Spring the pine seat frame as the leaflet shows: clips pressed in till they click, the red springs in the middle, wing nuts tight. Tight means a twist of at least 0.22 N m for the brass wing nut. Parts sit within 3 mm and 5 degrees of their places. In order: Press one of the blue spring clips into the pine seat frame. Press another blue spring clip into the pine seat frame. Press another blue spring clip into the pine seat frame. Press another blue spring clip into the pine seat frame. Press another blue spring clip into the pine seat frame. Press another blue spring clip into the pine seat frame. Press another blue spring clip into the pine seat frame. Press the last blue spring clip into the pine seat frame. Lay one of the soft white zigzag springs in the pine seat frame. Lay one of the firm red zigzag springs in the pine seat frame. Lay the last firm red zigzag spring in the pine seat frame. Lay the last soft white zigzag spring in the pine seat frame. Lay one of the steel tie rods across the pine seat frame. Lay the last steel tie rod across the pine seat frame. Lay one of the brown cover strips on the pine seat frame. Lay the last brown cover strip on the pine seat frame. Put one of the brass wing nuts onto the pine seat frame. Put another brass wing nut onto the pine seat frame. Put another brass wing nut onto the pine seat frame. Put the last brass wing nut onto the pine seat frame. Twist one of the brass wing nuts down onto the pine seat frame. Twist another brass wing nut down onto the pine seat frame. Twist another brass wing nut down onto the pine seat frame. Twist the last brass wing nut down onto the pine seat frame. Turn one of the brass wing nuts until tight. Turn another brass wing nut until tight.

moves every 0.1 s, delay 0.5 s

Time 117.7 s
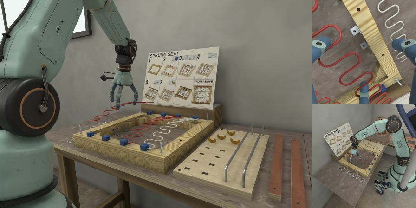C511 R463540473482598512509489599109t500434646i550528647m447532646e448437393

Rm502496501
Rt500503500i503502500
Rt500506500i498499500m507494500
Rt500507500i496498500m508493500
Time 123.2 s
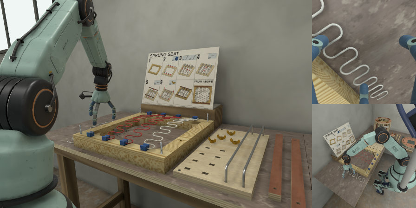C511 R424562497483598512509490599126t500429647i561535647m439535646e436453417

hold
Rt500506500i495498500m505497500
hold
Ri495498500
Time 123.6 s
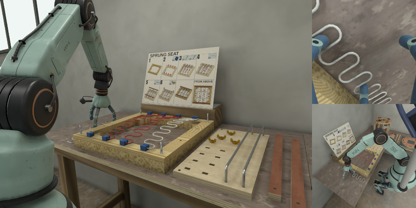C511 R424568497483598512509490599126t500429647i561535647m439535646e436455419

Rt500497500i495497500m505497500
Rt500499501i497498501m504497501
Rt500504501i494496501m507495501
Rm505497501
Rt500508500i494496500m506496500
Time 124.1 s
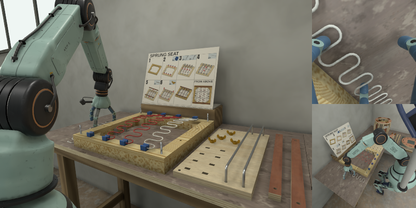C511 R424568496483598512509490599116t500434647i557533646m443533646e436455419

Rt500508500m506494500
Ri497498500
Rt500505500m505492501
R500498500
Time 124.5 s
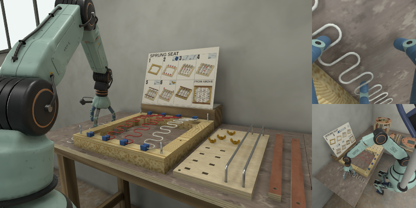C511 R424568496483598512509490599111t500433647i551530647m446532647e436455419

R500489500m504492501
R500478500t500503501i502501500m503493501
R500465500i503502500m502495501
R502456499t500502501i504503500
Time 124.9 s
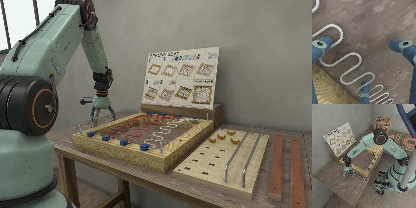C511 R424568496483598512509490599107t500435647i547527647m446533646e436455419

R509453494m503496500
R519457488t500506501i498499500m507494501
R531470482500500500500t500507501
R541483477
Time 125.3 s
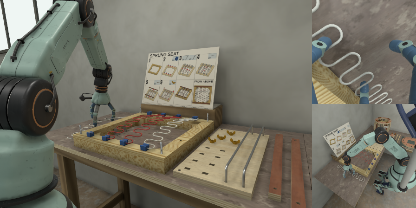C511 R424559496483598512509489599109t500433647i548528647m444532647e436451415

R545494475t500506500m506493500
R544501475i499499500
R536511479
R527517485
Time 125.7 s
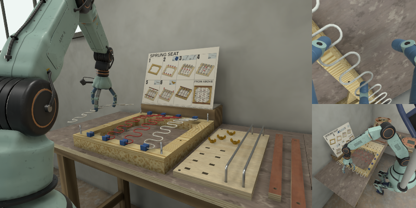C511 R432541492483598513509489599109t500434647i549529647m445532647e439443405

R515520492t501505501i501500500m504493501
R504518497t500504501i502501500m503495501
R500510500t500503501i503502500m502496501
R500503500t500502500i504502499m502497500
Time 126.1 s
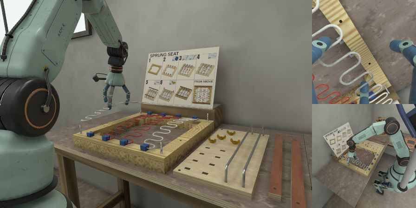C511 R451542481482598513509489599107t500434647i547527647m446532646e445439398

Rt500505501i500501500m505495501
R500500500t500507501i497499500m506493501
Rm507493501
R499503500499500500500i497498500
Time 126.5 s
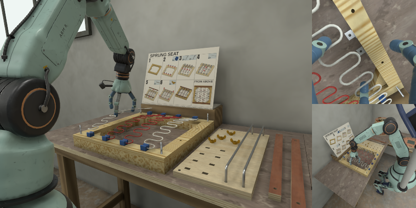C511 R454549479483598512509489599109t500434647i549528647m445532646e447441400

R499506500t500505500
R499508501499500500500
R500508500
R501507500i501500500m504493500
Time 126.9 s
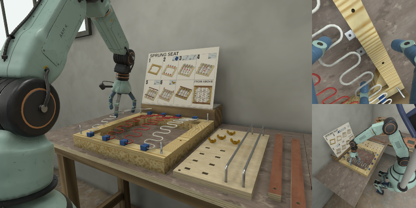C511 R454549479483598512509489599108t500434647i548528647m445532647e447441400

R501506499t501503500i503501500m503495500
R501505499i504502500m502496500
R501503499t500502501
Rt500502501i503502500m502497501
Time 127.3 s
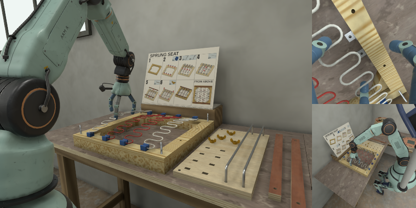C511 R454552479483598511509491599107t500434647i547527647m445532647e447442402

Rt500505501i499500500m504495501
Rt500507501i497498500m506494501
Ri496498500m507494501
hold
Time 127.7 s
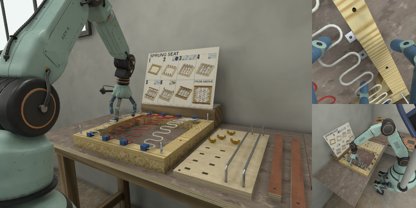C511 R455555479483598511509491599110t500433646i550529647m445532646e447443403

R500501500t500502500i501500500m502498500
Rt500498500i504502500m498500500
R500500500t500496500i506503500m496501500
Rt500494500i507504500m495502500
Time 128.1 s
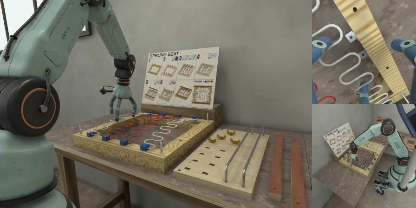C511 R455555479483598511509491599108t500434647i548528647m445532647e447443403

Rt500494500i510506500m493503500
Rt500498500m496502500
Rt500501500m499501500
hold
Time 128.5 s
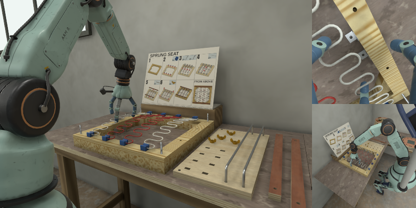C511 R455555479483598511509491599112t500432647i551529647m444533647e447443403

Ri501501499
hold
hold
hold
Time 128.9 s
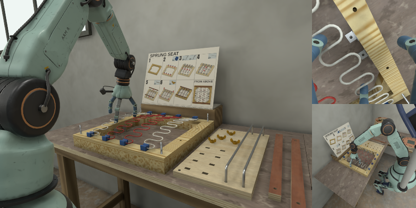C511 R455555479483598511509491599125t500429647i560535647m439536647e447443403

R500492500
R501484500
R504479496
R510477493t500506500i495497500m505497500
R521482486500498500500t500512500i489494500m510494500
R530489480500496500500i489494500m510494500
R534495477500494499500t500508500i489494500m510494500
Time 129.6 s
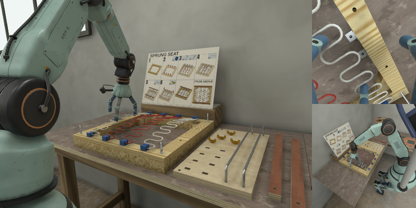C511 R455551479483598511509491599126t500429647i561535646m439536647e447442402

R533499477499493498500t500504500i489494500m510494500
R534500477499492498500t500504500i489494500m510494500
R535500476500492498500t500505500i490494498m510494500
R534500476500492498500t500508500i490494493m510494495
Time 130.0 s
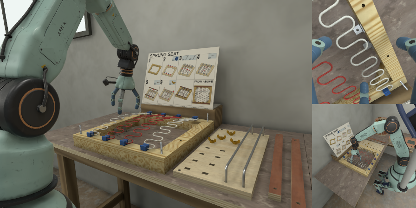C511 R463544473482598511506490599107t500439647i552531646m447531647e448438395

R533500476499493498500t500509500i490494490m510494491
R534500477499493498500t500509500i489493489m511493487
R535500477499492498500t500511494i490494492m510494490
R534500477499492498500t500512490i491494495m510494494
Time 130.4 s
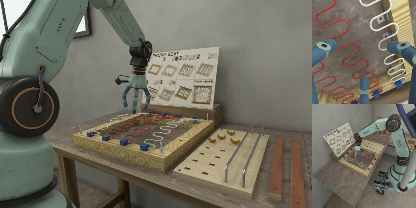C511 R478543462483598509494490599085t500444647i540524646m458525647e452437391

R533500477500493497500t500512488i492495498m509495498
R534500477500493497500t500512491i490494500m511494500
R534500477499492498500t500509495i496498500m504497500
R534500477499492498500t500507498i495498500m505497500
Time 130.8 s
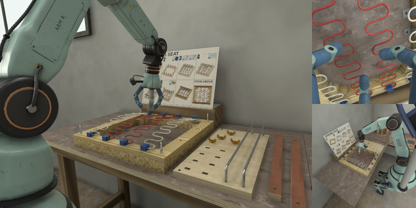C511 R493543452485599507482491598057t500456646i527516634m472516635e456437389

R534501476500492498500t500505499i497499499
R534500476500492498500t500505500
R534500477499493498500t500505500i499499500m502499500
R534500477499493498500t500506500
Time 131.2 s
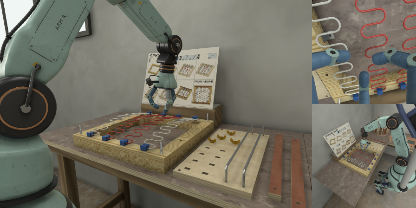C511 R508543441487599505471491595031t500471634i518510633m482510633e461438387

R534500477500492498500t500505500
R534500476500492498500t500501499i498499499m502499499
R534500477500493497500t500502498i495497497m504498497
R533501477500493497500t500502500i499500500m500500499
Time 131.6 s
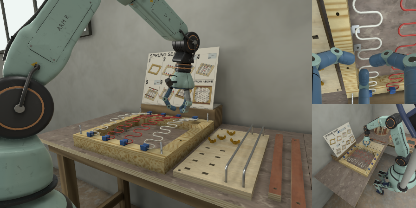C511 R523543431489599504459492591023t500477633i515509632m485509633e467440385

R533500477499492498500i501501501m499501501
R534500476499492498500t500501501
R534500477500493498500
R533500477500493498500
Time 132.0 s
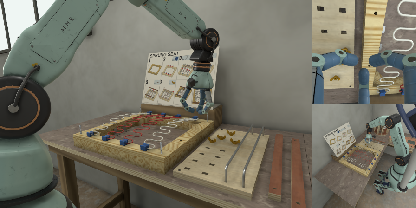C511 R539543420491600503449493586018t500481632i514508632m486508632e474443383

R534501477500492498500
R533503477500492498500
R533506477500492497500
R527515482500493497500
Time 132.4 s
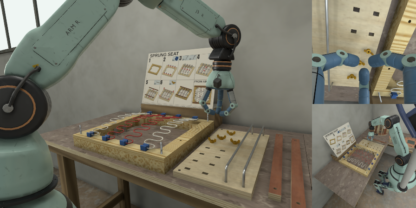C511 R554543410493600502439495579018t500483633i514509632m486508633e482448381

R520524486499493498500
R511526493499492498500
R504523498500492498500
R500519500500493498500
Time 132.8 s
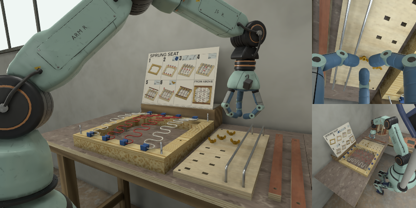C511 R568544399496600501429496571018t500483633i514509633m486509633e491455378

R499513500500493498500
R499507500
R500502500500499499500
hold
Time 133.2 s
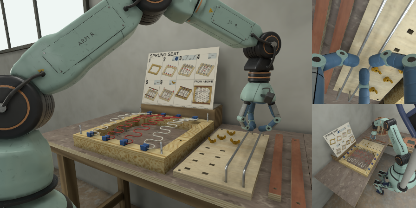C511 R574555395498600500422498562018t500483633i514509633m486509633e496461377

hold
R500506501
R500511501
R500513500
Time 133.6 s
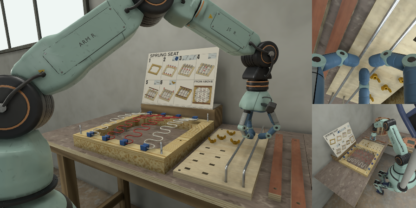C511 R574558395500600500418500557018t500483633i514509633m486509633e496461378

R500511500
R500506500
hold
hold
